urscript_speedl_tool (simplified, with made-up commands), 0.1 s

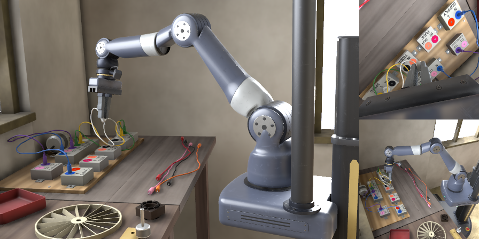R -271 286 1516, -12 97 -20, -62 -23 -75, 10. Base. Camera 458, -1 20 98, 100 4 0

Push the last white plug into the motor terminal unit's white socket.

speedl(in_tool([-0.191, -0.086, -0.010, 0.09, -0.57, -0.44]), a=5)
rq_move(254)
set_base([0.000, 0.000, 0.00])
